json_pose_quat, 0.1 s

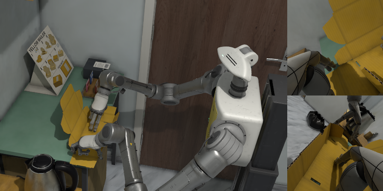R 658 -184 15, 16 2 -99, 10 99 3, 104, tips 9 -10 133, 26 111 135, 7 113 135, -11 43 71. L 638 64 36, 5 -18 -98, -100 0 -5, 104, tips 9 10 133, 26 -113 135, 7 -112 136, -11 -44 72. Base. Camera 273 1370 1347, 9 -81 -58, -98 -16 8
{"right": {"position": [0.658, -0.184, 0.015], "rotation": [0.078, 0.052, 0.996, 0.013], "gripper": 0.104, "thumb": [0.009, -0.010, 0.133], "index": [0.026, 0.111, 0.135], "middle": [0.007, 0.113, 0.135], "ring": [-0.011, 0.043, 0.071]}, "left": {"position": [0.638, 0.064, 0.036], "rotation": [0.045, 0.702, -0.706, 0.083], "gripper": 0.104, "thumb": [0.009, 0.010, 0.133], "index": [0.026, -0.113, 0.135], "middle": [0.007, -0.112, 0.136], "ring": [-0.011, -0.044, 0.072]}, "base": [0.000, 0.000, 0.000]}

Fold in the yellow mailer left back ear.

{"right": {"position": [0.657, -0.185, 0.004], "rotation": [0.071, 0.051, 0.996, 0.005], "gripper": 0.091, "thumb": [0.010, -0.004, 0.135], "index": [0.027, 0.116, 0.133], "middle": [0.008, 0.109, 0.137]}, "left": {"position": [0.650, 0.064, 0.035], "rotation": [0.047, 0.702, -0.706, 0.084], "index": [0.026, -0.112, 0.135], "middle": [0.007, -0.112, 0.135], "ring": [-0.011, -0.043, 0.072]}}
